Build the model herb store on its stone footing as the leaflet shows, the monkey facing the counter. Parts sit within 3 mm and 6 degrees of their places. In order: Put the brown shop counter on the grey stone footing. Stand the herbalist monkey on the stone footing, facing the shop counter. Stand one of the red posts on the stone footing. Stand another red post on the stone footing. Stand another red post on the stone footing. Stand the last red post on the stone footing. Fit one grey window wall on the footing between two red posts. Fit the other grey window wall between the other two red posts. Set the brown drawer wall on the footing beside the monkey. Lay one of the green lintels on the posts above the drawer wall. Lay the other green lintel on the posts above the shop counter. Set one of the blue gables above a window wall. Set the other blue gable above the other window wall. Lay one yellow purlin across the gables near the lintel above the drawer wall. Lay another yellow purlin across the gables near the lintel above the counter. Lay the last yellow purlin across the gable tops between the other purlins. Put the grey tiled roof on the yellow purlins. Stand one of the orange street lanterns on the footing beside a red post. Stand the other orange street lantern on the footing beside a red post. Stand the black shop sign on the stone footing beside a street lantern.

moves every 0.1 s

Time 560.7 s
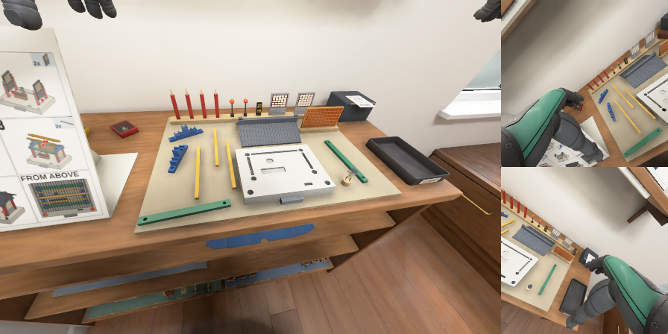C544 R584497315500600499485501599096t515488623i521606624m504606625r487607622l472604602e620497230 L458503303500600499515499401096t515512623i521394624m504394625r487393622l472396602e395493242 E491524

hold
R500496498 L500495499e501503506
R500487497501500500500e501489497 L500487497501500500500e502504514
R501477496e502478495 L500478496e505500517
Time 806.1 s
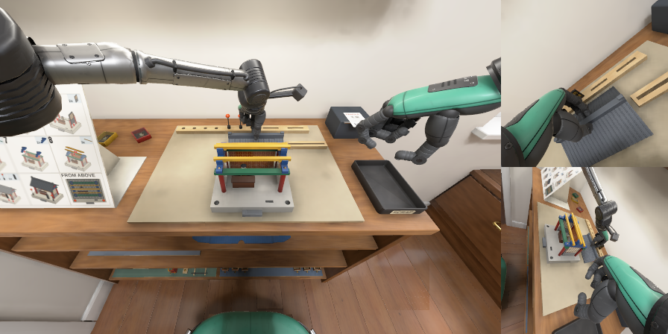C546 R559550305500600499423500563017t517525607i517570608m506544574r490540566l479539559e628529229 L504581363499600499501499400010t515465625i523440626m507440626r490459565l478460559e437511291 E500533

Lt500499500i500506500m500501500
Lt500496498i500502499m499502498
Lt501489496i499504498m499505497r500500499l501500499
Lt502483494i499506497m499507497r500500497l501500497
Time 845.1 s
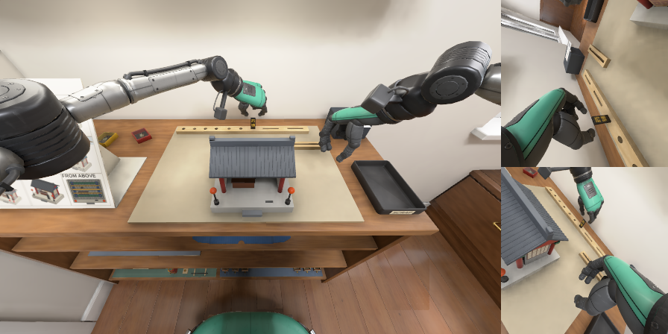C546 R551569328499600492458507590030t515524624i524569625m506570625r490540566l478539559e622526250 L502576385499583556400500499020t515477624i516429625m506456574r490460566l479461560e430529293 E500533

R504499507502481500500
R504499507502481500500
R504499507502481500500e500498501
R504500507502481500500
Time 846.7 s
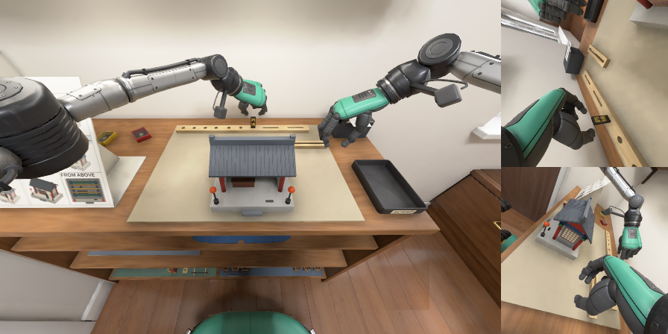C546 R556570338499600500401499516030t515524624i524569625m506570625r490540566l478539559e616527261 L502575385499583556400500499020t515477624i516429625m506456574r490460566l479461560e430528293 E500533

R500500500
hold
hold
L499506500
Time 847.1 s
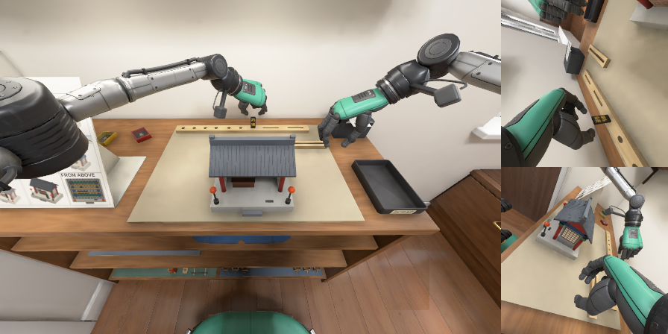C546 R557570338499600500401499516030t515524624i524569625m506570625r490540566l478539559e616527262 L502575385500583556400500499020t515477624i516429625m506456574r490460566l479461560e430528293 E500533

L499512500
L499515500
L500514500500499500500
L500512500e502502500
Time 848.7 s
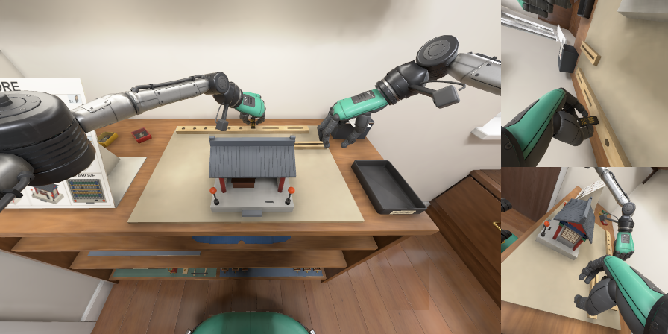C546 R557570338499600500401499517030t515524624i524569625m506570625r490540566l478539559e616527262 L502584385499583555400500498008t516470624i516437625m506456574r490460566l479461560e430532293 E500533

Lt499497500i500505500
Lt499499500i499500500
Lt500497499i500504499m500500499l500500499
Lt501492498i501508497m500500497r500500497l501500497
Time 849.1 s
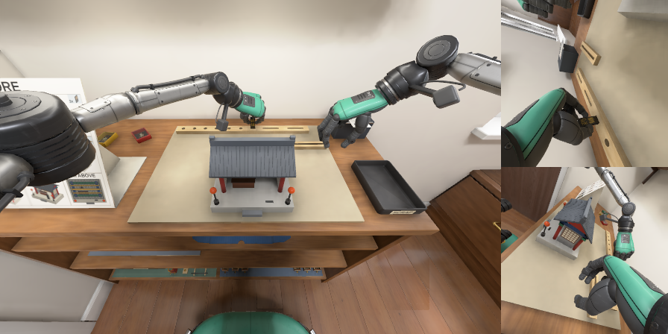C546 R557570338499600500401499517030t515524624i524569625m506570625r490540566l478539559e616527262 L502584385499583555400500498006t515469624i515439626m506456574r490460566l478461559e430532293 E500533

Li501509497
Lt501491498m500500497r500500497l501499497
Li501508498m500500497r500500497l501500497
Lm500500497r500500497l500500498
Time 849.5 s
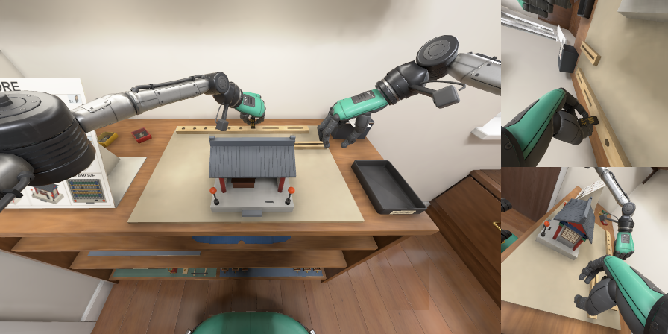C546 R557570338499600500401499517030t515524624i524569625m506570625r490540566l478539559e616527262 L502584385499583555400500498005t515468624i515439625m506456570r490460561l479461555e430532293 E500533

Lm500500497r500500497l500500498
L500495500
L500488500m500500497r500499497l500499498
L500479496
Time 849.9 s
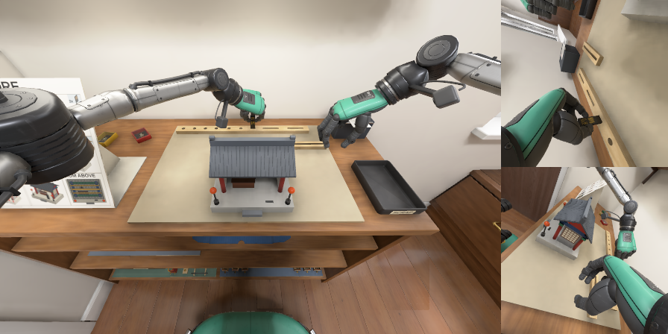C546 R557570338499600500401499517030t515524624i524569625m506570625r490540566l478539559e616527262 L502581385499583555400500498005t515468624i515439626m506456566r490459558l479460553e430531293 E500533

L501470488m500500497l500499498
L502463479m500500497r499499498e482474494
L503458470e479468491
L503457464e478467488
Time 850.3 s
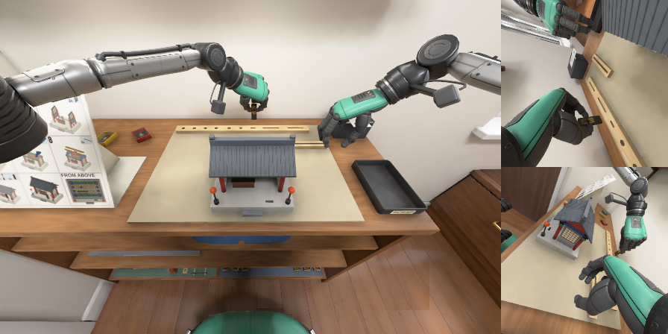C546 R557570338499600500401499517030t515524624i524569625m506570625r490540566l478539559e616527262 L503565375499583556400500498005t515468624i515439626m507456563r490458556l478459551e423521290 E500533

L504456461m500499499r500498499l500499499e480470487
L505458460e482471485
L505459459e485472484
L504463461e486475484
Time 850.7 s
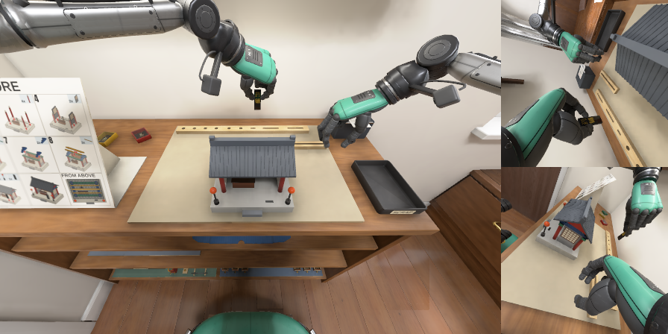C546 R557570338499600500401499517030t515524624i524569625m506570625r490540566l478539559e616527262 L505547358499583556400500498006t515468624i515439626m507455563r490457555l478458550e415508284 E500533

L504470464e490479486
L503477471
L502489478
L501496488
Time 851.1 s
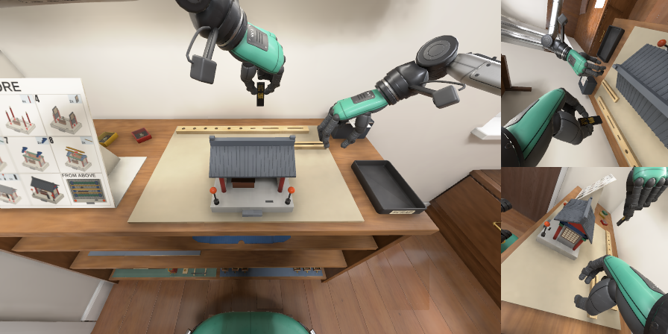C546 R557570338499600500401499517030t515524624i524569625m506570625r490540566l478539559e616527262 L506540347499583556400500498006t515468624i515439626m507455563r490457555l478458550e411502279 E500533

hold
hold
hold
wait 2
B499500500
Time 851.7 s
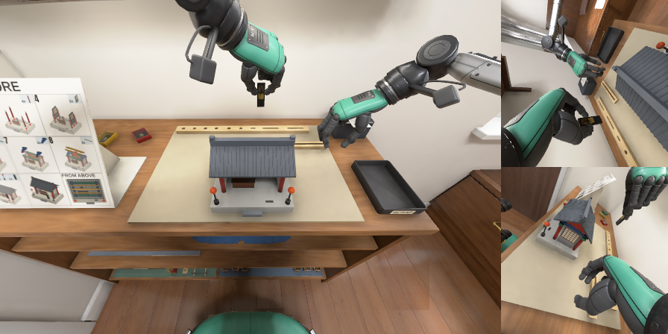C546 R557570338499600500401499517030t515524624i524569625m506570625r490540566l478539559e616527262 L506540347499583555400500498006t515468624i515439626m507455563r490457555l478458550e411501278 E500533

B492500500
B480500500
B474500500
B479500500
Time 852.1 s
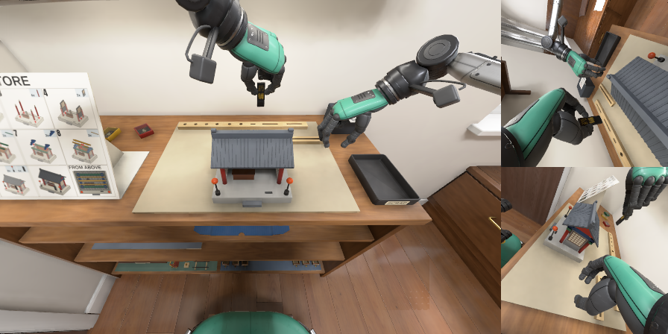C546 R557570338499600500401499517030t515524624i524569625m506570625r490540566l478539559e616528263 L506540347499583555400500498006t515468624i515439626m507455563r490457555l478458550e411502280 E500533

R500498498501500500500
L500504505
hold
hold
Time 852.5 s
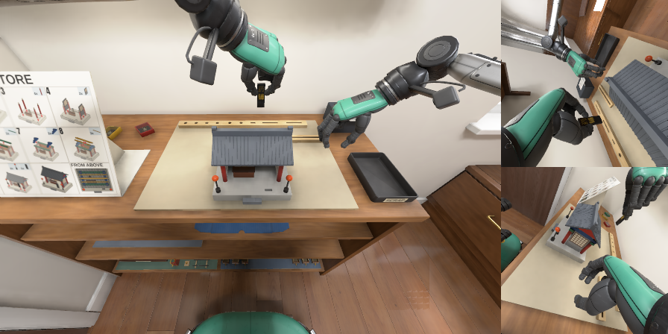C547 R557571337499600499401499517030t515524624i524569625m506570625r490540566l478539559e616527260 L506541346499584555400500498006t515468624i515439626m507455563r490457555l478458550e411501277 E500533

L500496496
hold
hold
hold
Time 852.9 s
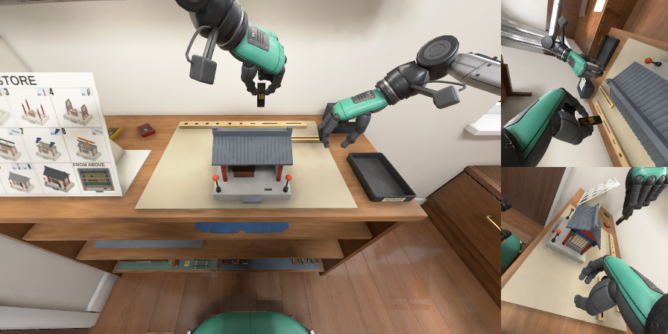C546 R557570338499600500401499517030t515524624i524569625m506570625r490540566l478539559e616527262 L506540347499583555400500498006t515468624i515439626m507455563r490457555l478458550e411501278 E500533

hold
hold
L500489496
L500480491501500500500
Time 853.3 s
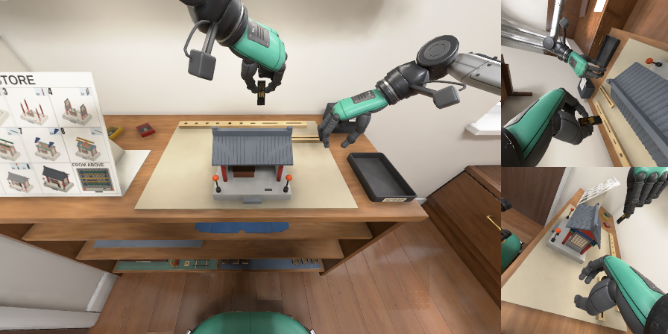C546 R557570338499600500401499517030t515524624i524569625m506570625r490540566l478539559e616527262 L506537346499583556400500498006t515468624i515439626m507455563r490457555l478458550e411501278 E500533

L500479476503500501500
L501487461505500502500e488482481
L501500452506500503500
L501514450506500503500
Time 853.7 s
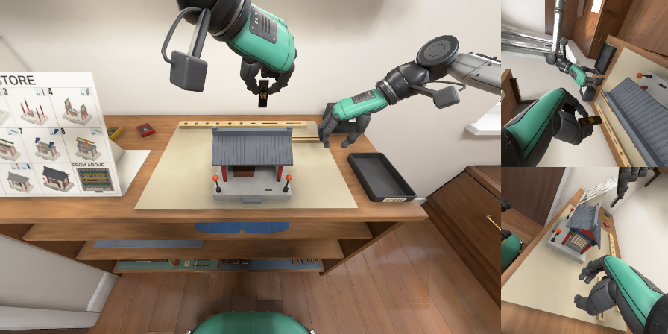C546 R557570338499600500401499517030t515524624i524569625m506570625r490540566l478539559e616528262 L506534330496579562400497498006t515468624i515439626m507455563r490457555l478458550e406495272 E500533

L501525453505500503500
L500531457505500503500e494494490
L500536461505500502500e498497495
L501540464504500502500e501501502
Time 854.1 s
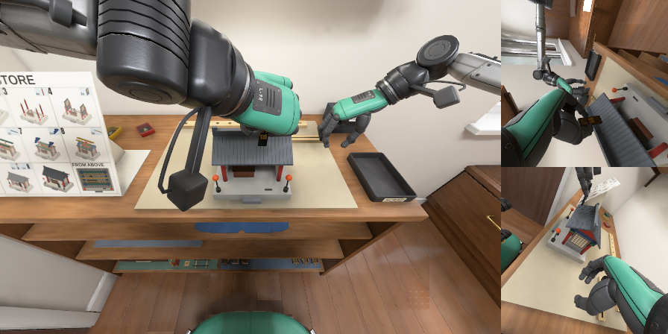C546 R557570338499600500401499517030t515524624i524569625m506570625r490540566l478539559e616527262 L506548312494573568400494498006t515468624i515439626m507455563r490457555l478458550e403493267 E500533

L501544470503500502500e506507511
L501547477503500502500e509513518
L501546485e510519521
L501545492502501500500e509523521
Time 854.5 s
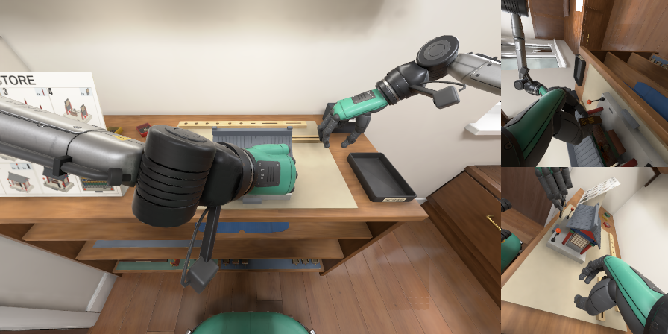C546 R557570338499600500401499517030t515524624i524569625m506570625r490540566l478539559e616527262 L506567303492571570400492498006t515468624i515439626m507455563r490457555l478458550e406498274 E500533

L500534503
L500523511
L500514514
L500509512
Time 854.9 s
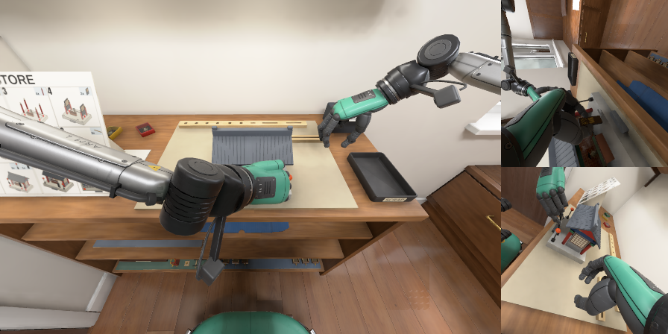C546 R557570338499600500401499517030t515524624i524569625m506570625r490540566l478539559e616527262 L506576307493570571400492498006t515468624i515439626m507455563r490457555l478458550e408505279 E500533

L499503507
hold
L500500500
hold
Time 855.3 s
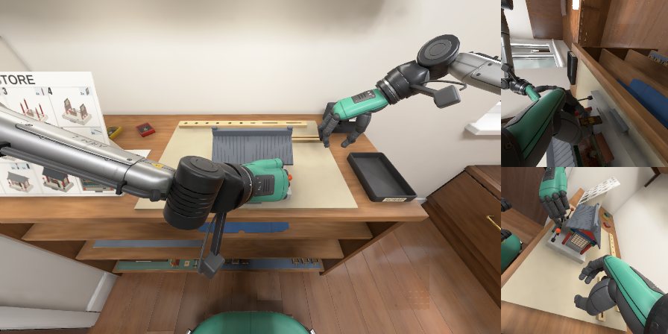C546 R557570338499600500401499517030t515524624i524569625m506570625r490540566l478539559e616527262 L506577309493570571400492498006t515468624i515439626m507455563r490457555l478458550e408506279 E500533

hold
L500499500
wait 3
L501500500501500501500
L504501499503500502500
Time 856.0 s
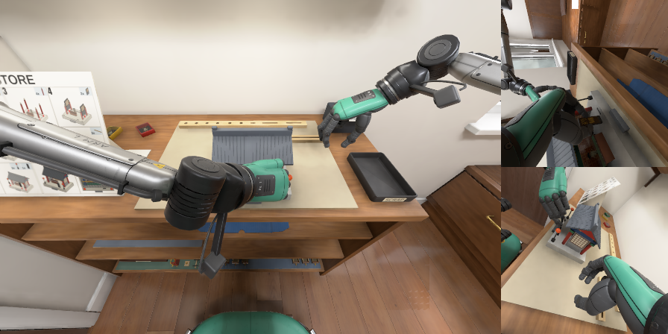C546 R557570338499600500401499517030t515524624i524569625m506570625r490540566l478539559e616527262 L507577309492569572400491498006t515468624i515439626m507455563r490457555l478458550e408506279 E500533

L506501499505500503500
L506501499505499503500
L506501499505500503500
L506502500505500503500
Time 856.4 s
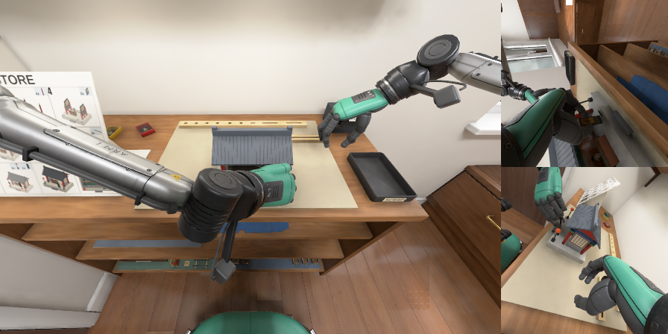C546 R557570338499600500401499517030t515524624i524569625m506570625r490540566l478539559e616527262 L509577309489563577401487497006t515468624i515439626m507455563r490457555l478458550e414506282 E500533

L506502500506500502500
L506502499506500502500
L506501499505500503500
L505501499504500502500
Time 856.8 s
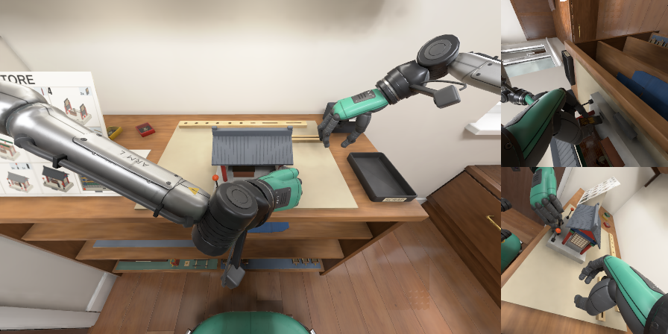C546 R557570338499600500401499517030t515524624i524569625m506570625r490540566l478539559e616527262 L512578309487557581402483496006t515468624i515439626m507455563r490457555l478458550e420506285 E500533

L503502497502500501500
L500503496
L500502496e504497500
L500501496e503497500
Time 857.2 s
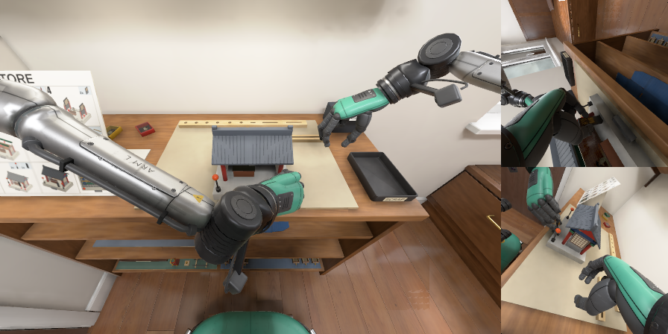C546 R557570338499600500401499517030t515524624i524569625m506570625r490540566l478539559e616527261 L512579307487556582402483496006t515468624i515439626m507455563r490457555l478458550e422506286 E500533

L500501497
L501499499498500499500
L501500501494500497500
L500498504490500495500
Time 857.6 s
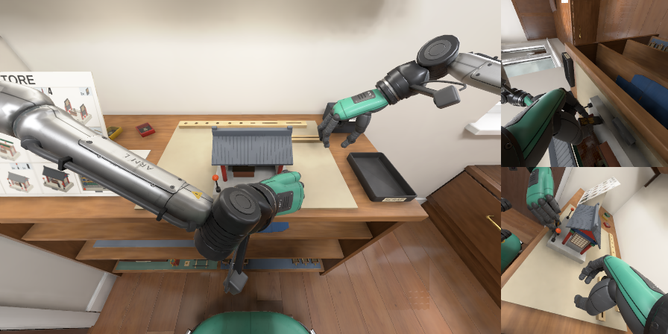C546 R557570338499600500401499517030t515524624i524569625m506570625r490540566l478539559e616527262 L512579307488561579401485497006t515468624i515439626m507455563r490457555l478458550e421506286 E500533

L499497506485500494500
L498497507485500493500
L497498507489501493500
L496500506494501494500
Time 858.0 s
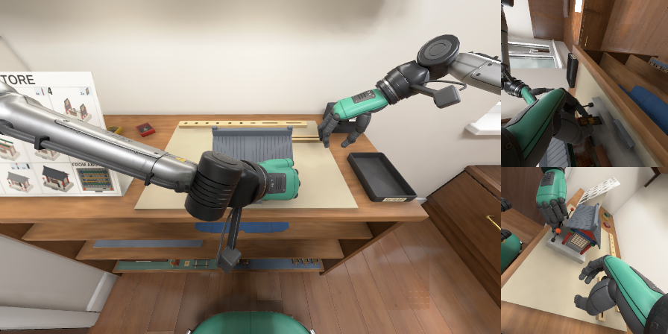C546 R557570338499600500401499517030t515524624i524569625m506570625r490540566l478539559e616527262 L512579310495575566400495499006t515468624i515439626m507455563r490457555l478458550e413507282 E500533

L497501504499500495500
L498502502502500497500
L499503501504500499500
L499503500505500500500
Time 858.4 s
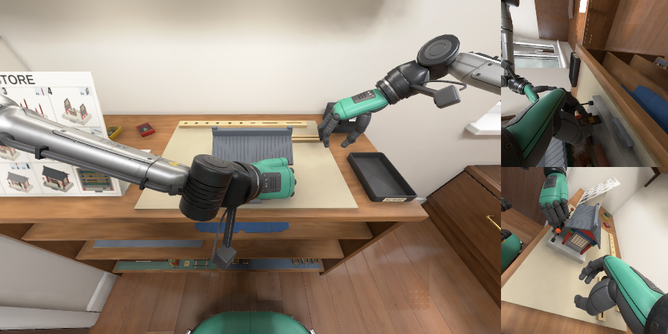C546 R557570338499600500401499517030t515524624i524569625m506570625r490540566l478539559e616527262 L511580311498573569400498499006t515468624i515439626m507455563r490457555l478458550e409511282 E500533

L500504499505500500500
L500503499505500500500
L500502500
hold
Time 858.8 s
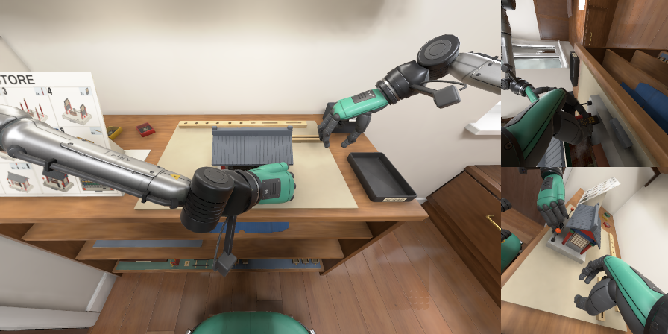C546 R557570338499600500401499517030t515524624i524569625m506570625r490540566l478539559e616527262 L511581311498569572400498499006t515468624i515439626m507455563r490457555l478458550e410514283 E500533

hold
Lt500493498i501508498
Lt500497499i500503499
Lt500501500i500499500
hold
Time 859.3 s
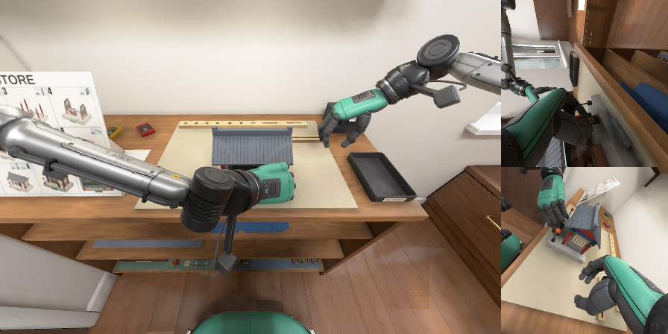C546 R557570338499600500401499517030t515524624i524569625m506570625r490540566l478539559e616527262 L511581311498569572400498499007t515469624i515439626m507455563r490457555l478458550e410514283 E500533

Lt501502500i500498500
Li500498500
Lt500504500i499496500
Lt500505500i500494500m500501505r500502504l500502504
Lm500501504l500501503
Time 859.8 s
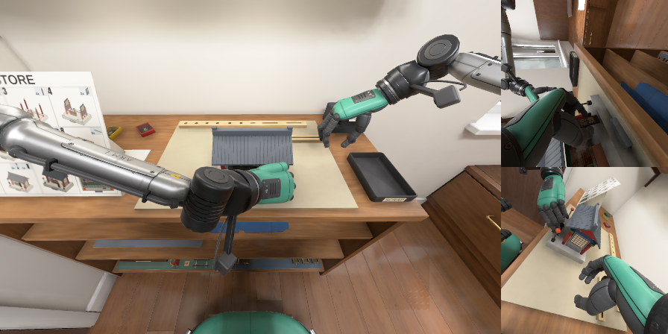C546 R557570338499600500401499517030t515524624i524569625m506570625r490540566l478539559e616527262 L511581311498569572400498499014t515473624i515434626m507455564r490457556l478459551e410514283 E500533

Lm500501507r500502507l501502505
Lt500501500m500501507r500500504l501501503
Lm500500506r500500502
Lm500500503r500500502l500500502
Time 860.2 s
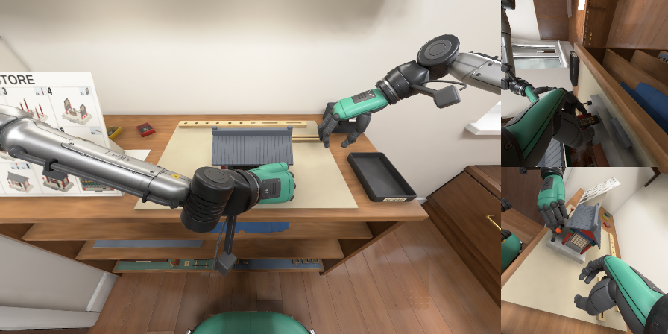C546 R557570338499600500401499517030t515524624i524569625m506570625r490540566l478539559e616527262 L511581311498569572400498499017t515475624i515431626m507457572r490459562l479461556e410514283 E500533

Lm500500502
Lr500500502l500500502
Lr500500502
Ll501500502
Lr500501501
L500495495
L500488488t500501500i500499500e501489497
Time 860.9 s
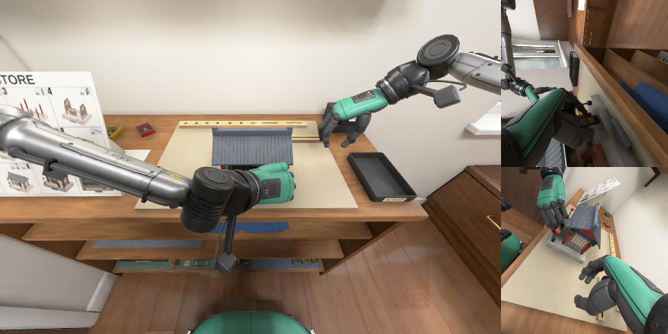C546 R557570338499600500401499517030t515524624i524569625m506570625r490540566l478539559e616527261 L511580310498569572400498499017t515475624i515431626m507457574r490460566l479461560e410513283 E500533

L498483484497497500500t500505500i500495500e499483495
Re500496499 L494480484493494500500t500505500e498481492
L490479488490491499500e494480488
L485484494487489499500
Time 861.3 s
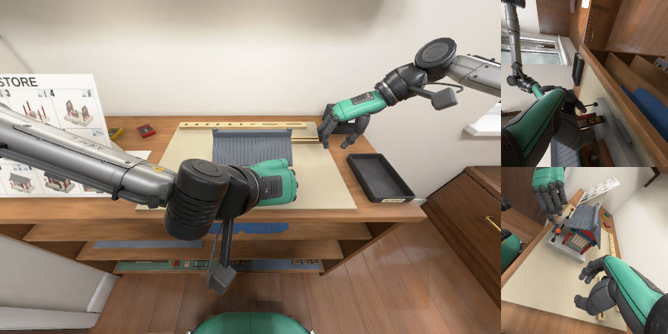C546 R557571338499600500401499517030t515524624i524569625m506570625r490540566l478539559e616527262 L508573304493575566400498491024t515480624i515426626m507457574r490460566l479461560e408506280 E500533

L483484499486488498500
L481485501486488497500
L480487501486487496500
L479487502486487496500
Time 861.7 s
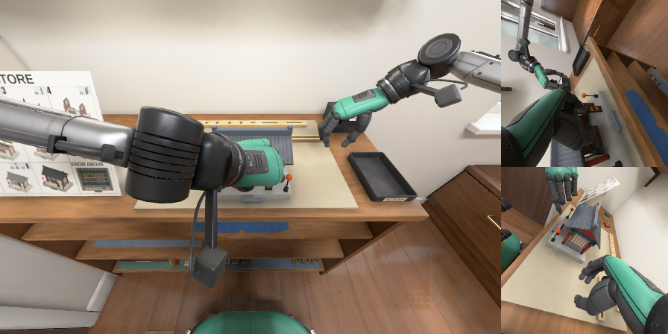C546 R557570338499600500401499517030t515524624i524569625m506570625r490540566l478539559e616527261 L500567303486587547403499474024t515480624i515426626m507457574r490460566l479461560e401503272 E500533

L477487504486487496500
L476487505486487495500
L474487505487488494500
L472487506488488494500e479508479
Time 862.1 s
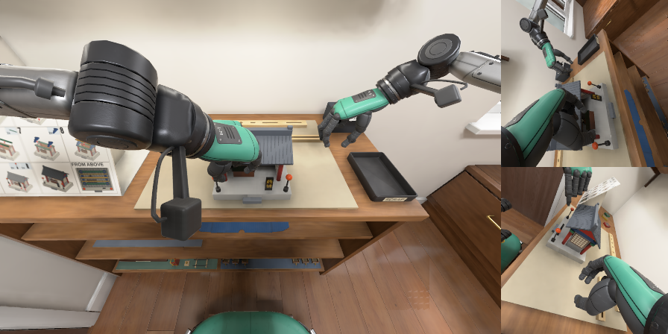C546 R557570338499600500401499517030t515524624i524569625m506570625r490540566l478539559e616527261 L490562304487595527410499457024t515480624i515426626m507457574r490460566l479461560e392505264 E500533

L469487506488487493500e478509476
L467487507488487492500
L461486508488488492500
L455485509489489493500
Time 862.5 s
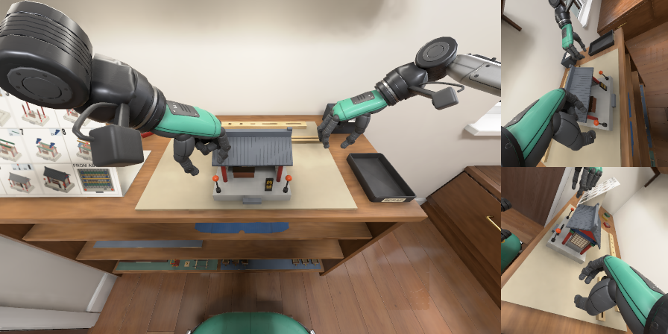C546 R557571338499600500401499517030t515524624i524569625m506570625r490540566l478539559e616527262 L476557306495600507419500441024t515480624i515426626m507457574r490460566l479461560e382512254 E500533

L451484511492492495500
L450485511
L453488510499499500500
L459491508
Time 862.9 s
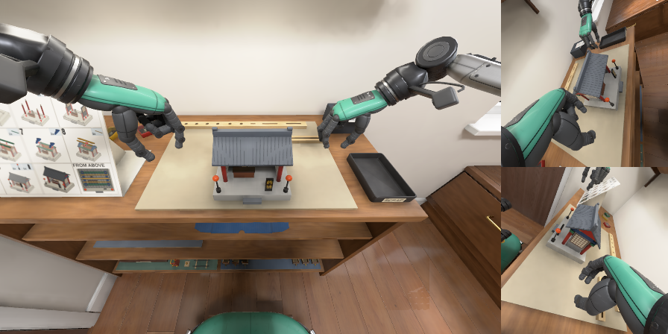C546 R557571338499600500401499517030t515524624i524569625m506570625r490540566l478539559e616527262 L456551311500600500424500435024t515480624i515426626m507457574r490460566l479461560e375520242 E500533

L469497506
L480501505
L490503503
hold
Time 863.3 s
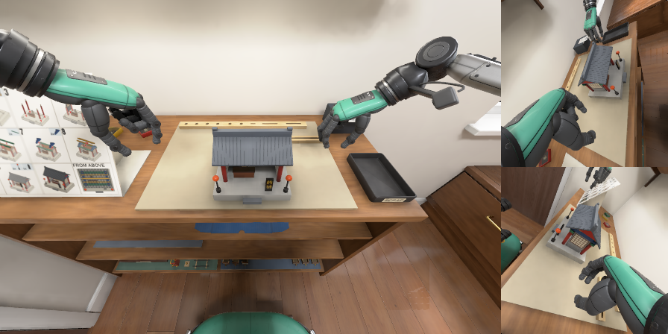C546 R557571338499600500401499517030t515524624i524569625m506570625r490540566l478539559e616527262 L446551313500600500424500435024t515480624i515426626m507457574r490460566l479461560e373523237 E500533

hold
hold
hold
hold
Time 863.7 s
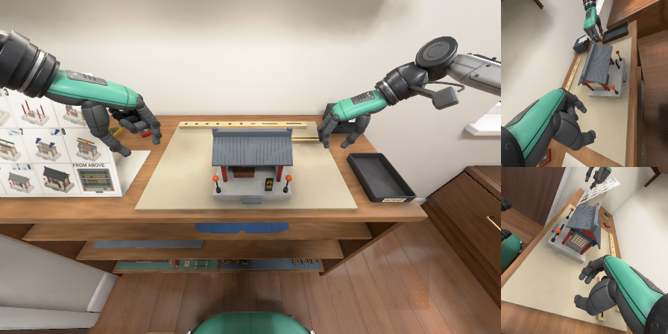C546 R557571338499600500401499517030t515524624i524569625m506570625r490540566l478539559e616527262 L446551313499600500424499435024t515480624i515426626m507457574r490460566l479461560e373523237 E500533

hold
hold
hold
hold
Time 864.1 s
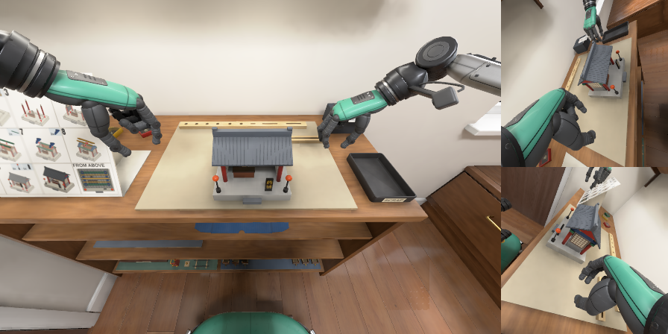C546 R557571338499600500401499517030t515524624i524569625m506570625r490540566l478539559e616527262 L446551313499600500424499435024t515480624i515426626m507457574r490460566l479461560e373523237 E500533

hold
hold
hold
hold
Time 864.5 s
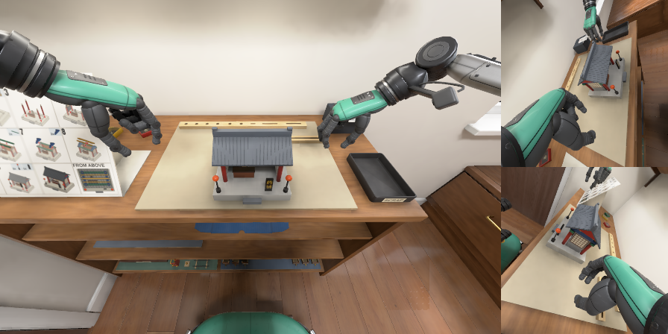C546 R557571338499600500401499517030t515524624i524569625m506570625r490540566l478539559e616527262 L446551313499600500424499435024t515480624i515426626m507457574r490460566l479461560e373523237 E500533

done
